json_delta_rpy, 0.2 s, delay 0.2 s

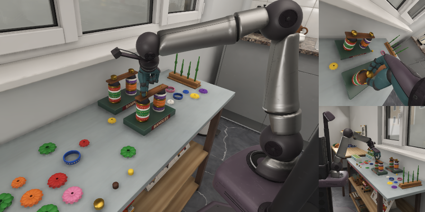R 487 243 161, -1 1 -100, 83 -56 -1, 21, tips 14 28 124, 24 64 125, 6 63 125, -10 42 56, -22 42 51. Base. Camera -120 596 536, 69 -49 -53, -54 -84 8

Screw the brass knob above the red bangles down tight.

{"arm": {"position": {"x": 0.2, "y": 0.4, "z": 0.1}, "rotation": {"roll": -0.3, "pitch": 0.2, "yaw": -13.4}, "grip": 0.06}}
